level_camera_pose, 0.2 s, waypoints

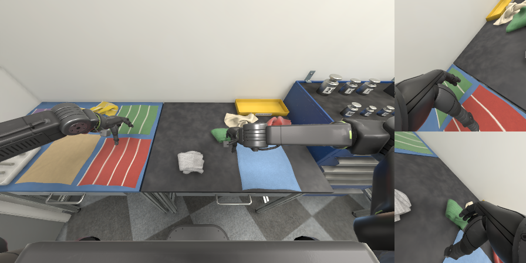R 147 476 330, 0 100 0, -9 0 100, 68, tips 12 -1 104, 18 80 106, 3 80 105, -11 80 102, -23 81 89. L -311 434 350, 0 100 0, -26 0 -97, 81, tips 13 10 103, 20 -89 104, 5 -89 105, -8 -34 56, -17 -33 50. Base. Head 0 50. Camera 1396, 0 77 64, 100 0 0
R537619333500600500491500600068t500500500i500500500m500500500r500500500l500500500 L422609337500600500474500403081t500500500i500500500m500500500r500500500l500500500 B500500500 E500500

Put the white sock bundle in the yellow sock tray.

R523622330500600501493499600068t500501500m500499500r500499500 Lt500501500r500500501 E501500
